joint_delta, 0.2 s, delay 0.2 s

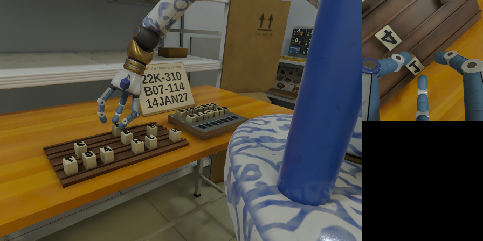R joints -29 55 26 88 5 36 -24, 367 462 58, -23 34 -91, 47 86 20, 41, tips 0 -29 146, 24 14 147, -25 14 147. Torso joints 520. Base. Camera -266 293 315, 93 -3 -37, -2 -100 5

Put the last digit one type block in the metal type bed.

R497514498496498489497489t500505500i495497500m505497500 B500500500
